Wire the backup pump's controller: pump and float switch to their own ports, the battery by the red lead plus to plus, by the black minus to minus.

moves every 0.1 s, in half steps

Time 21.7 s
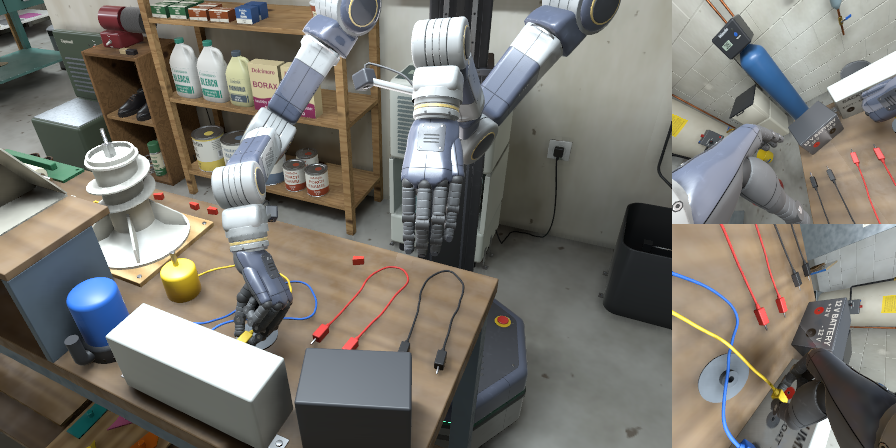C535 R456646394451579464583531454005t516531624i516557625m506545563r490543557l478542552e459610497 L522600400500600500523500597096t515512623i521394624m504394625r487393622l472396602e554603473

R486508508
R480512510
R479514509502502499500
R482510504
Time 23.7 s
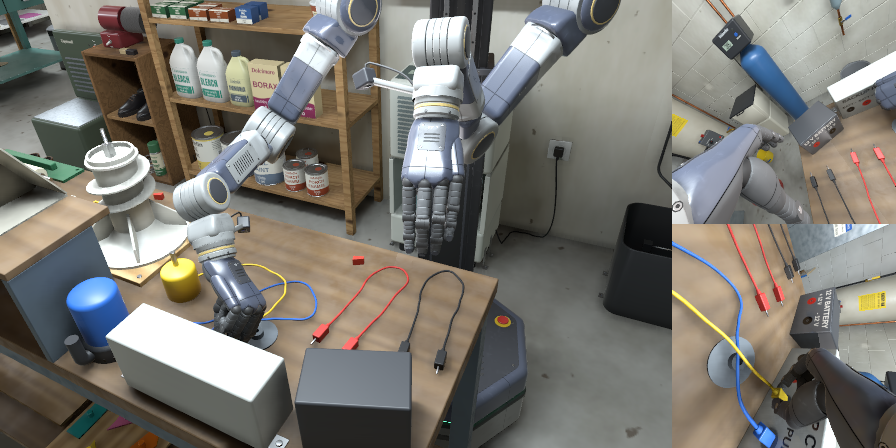C535 R447650393465584458587512452003t516533624i517556626m506545562r490543556l478542551e458609498 L522600400500600500523500597096t515512623i521394624m504394625r487393622l472396602e554603473

R484496495481502469500
R482498496481502469500
R482498496481502469500
R481498495482502474500
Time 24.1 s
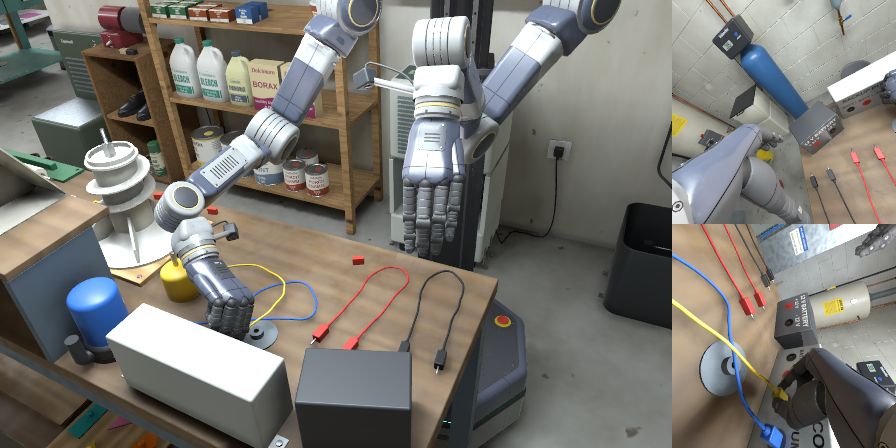C535 R447650392486584447586484452002t516534623i516557626m506545562r490543556l478542551e460611499 L523600400500600500523500597096t515512623i521394624m504394625r487393622l472396602e554603473

R484498495488502484500
hold
R487498493t503526489
hold
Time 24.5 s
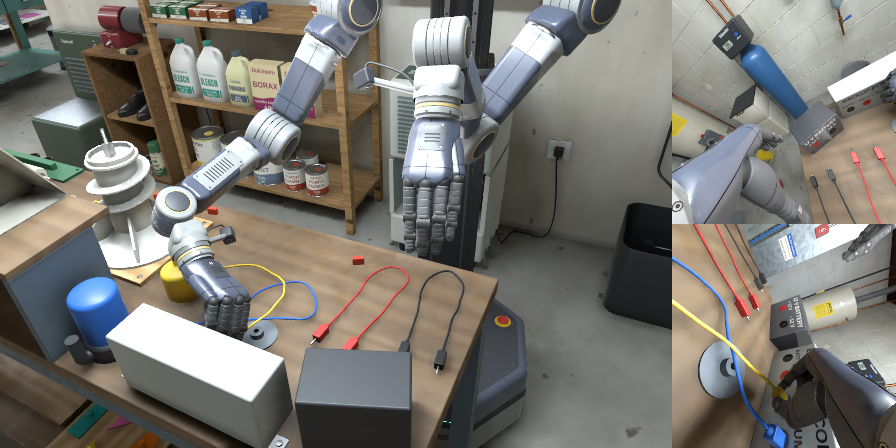C535 R446650392490583445586479453002t516534623i516557626m506545562r490543556l478542551e460611498 L523600400500600500523500597096t515512623i521394624m504394625r487393622l472396602e554603473

R488498494t502520492i504476489
R496498498498502501500t500507498i501491497
R505498504500500500500t500499500i500501500
R505498504t500498500i500502500
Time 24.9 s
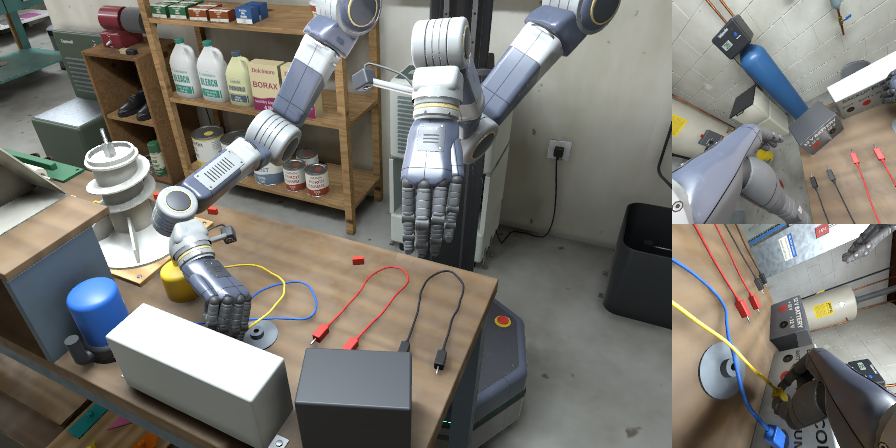C535 R447650392490583445586479453005t516532623i516559626m506545562r490543556l478542551e461612499 L522600399500600500523500597096t515512623i521394624m504394625r487393622l472396602e554603473

R504496505t500497500i499503500
R506484508t500496500i499503500
R511472511t500488501i499514499m500499505r500498504l500498504e494500512
R521460517501502504500m500499504r500499503l500499503
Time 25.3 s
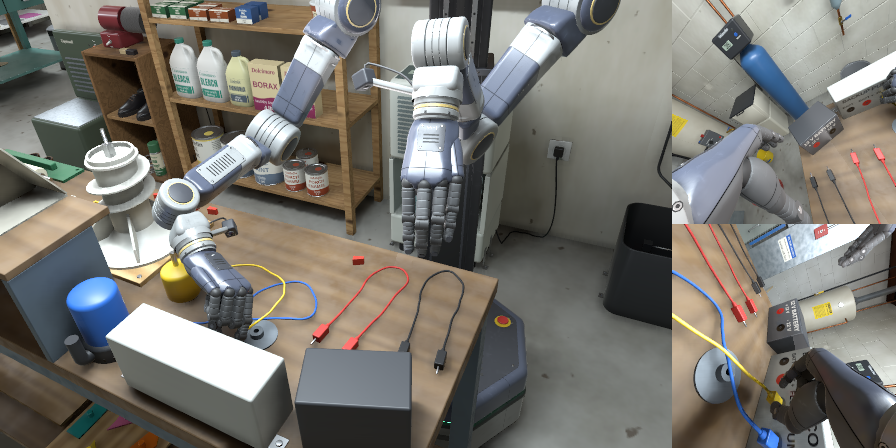C535 R448646394490583445586479453017t516525624i515568626m506544565r490542558l478541553e460612501 L522600400500600500523500597096t515512623i521394624m504394625r487393622l472396602e554603473

R532454525502504506500m500499508r500498507l501498506
R557462534503506508500m500500506r500499504l500499503
R576474539504506512500t500499500m500500506r500500504l500500503
R588488541505506514500r500500502l500500502
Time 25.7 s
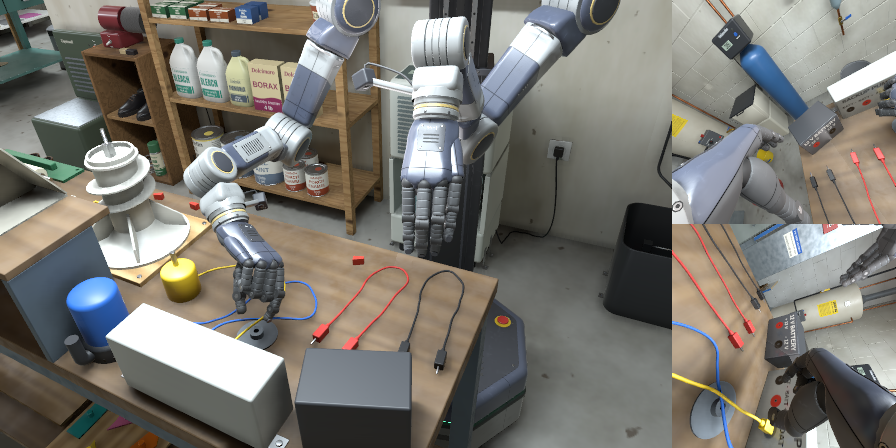C535 R461639402481583448585487449025t516520624i515575625m506543573r490541563l478540557e466618509 L522600400500600500523500597096t515512623i521394624m504394625r487393622l472396602e554603473

R590496541504508512500m500500502r500500502
R589504540504508512500r500500502
R586512539504506512500r500500502l500500501
R574522533504506512500r500499501
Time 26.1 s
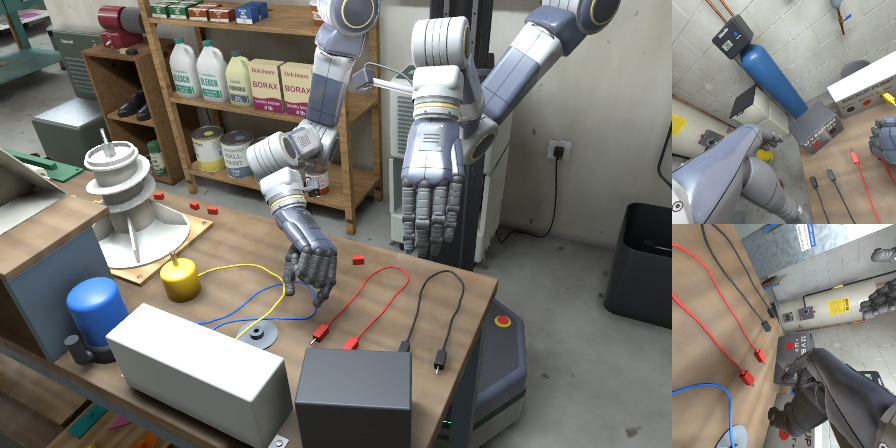C535 R480641410470582452582496444025t516519624i515575625m506543574r490541566l478540559e481625517 L522600400500600500523500597096t515512623i521394624m504394625r487393622l472396602e554603473

R559530527505504509500
R542532518l501499501
R524526512
R512516506500500500500
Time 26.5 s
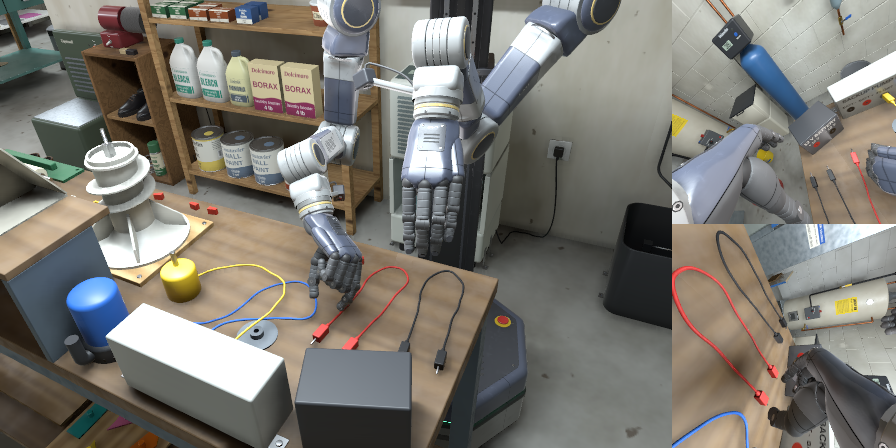C535 R487647414467582453582500442025t516519624i515575625m506543574r490540566l479539560e493628521 L522600400500600500523500597096t515512623i521394624m504394625r487393622l472396602e554603473

hold
hold
hold
R494512492t500505500i500496500
R489528483
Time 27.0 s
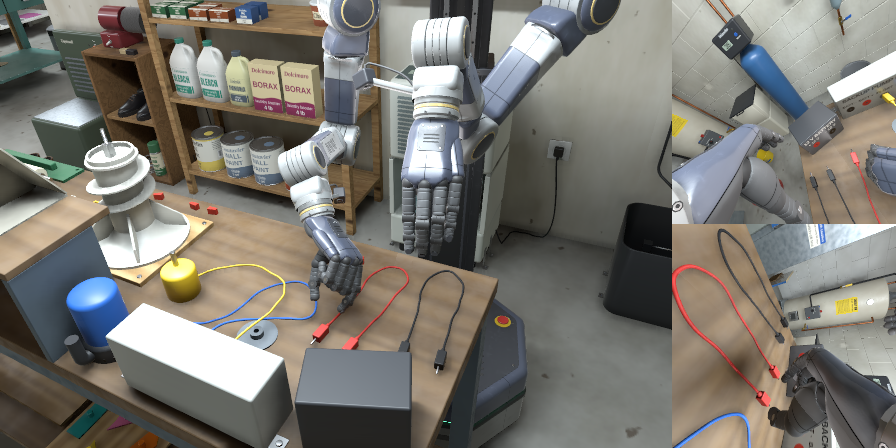C535 R487648413467582453582500442025t516520624i515575625m506543574r490540566l479539560e493628521 L522600400500600500523500597096t515512623i521394624m504394625r487393622l472396602e554603473

R487538480500498503500t499504500i499496500
R489542483t499503500i499496500
R494534489500498500500t500503500i500496500
R498520497t500503500i500495500e487498500
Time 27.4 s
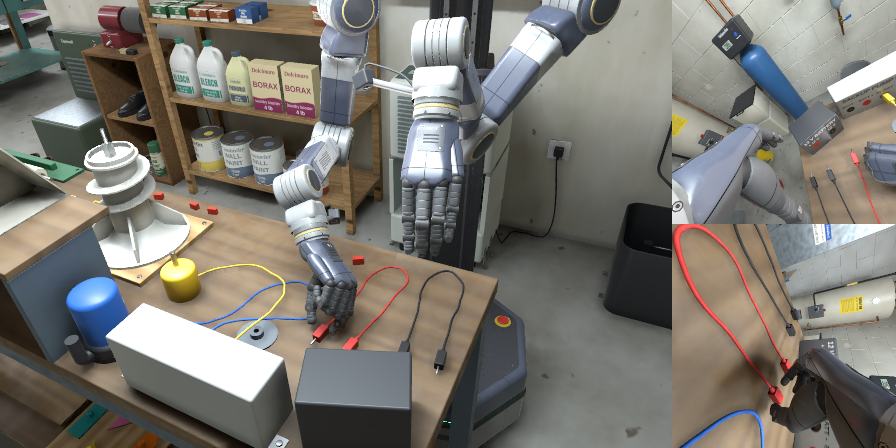C535 R484657409467582453582500443016t515525624i515569625m506543574r490540566l479539560e490628519 L522600400500600500523500597096t515512623i521394624m504394625r487393622l472396602e554603473

R500508500t500504500i500495500
R501502502t500504500i500495500
Rt500504500i501495500
Rt500504500i501495500
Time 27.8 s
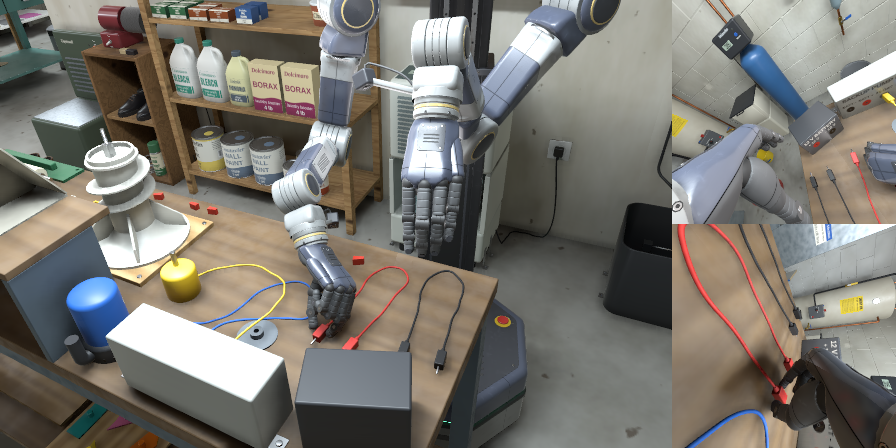C535 R484659409468582453583500444008t515530624i515563625m506543574r490540566l479539560e489628520 L522600400500600500523500597096t515512623i521394624m504394625r487393622l472396602e554603473

Rt500504500i501495500
Rt499504500i500495500
Rt499500500i500499500
Rt501506498i501493497m500500499r500500499l500500499
